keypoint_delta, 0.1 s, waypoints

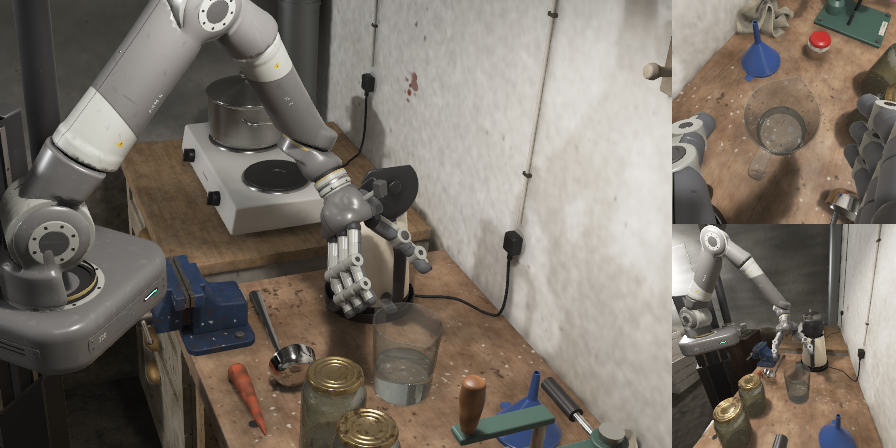R 131 893 1385, 53 69 -50, -68 0 -73, 144, tips 0 -85 177, 30 82 179, 0 82 179, -30 82 179. Camera 1102, 2 49 87, 100 -5 0

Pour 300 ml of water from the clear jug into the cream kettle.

R505554499503485482515485499t500511502i500494501m500494501r500494501
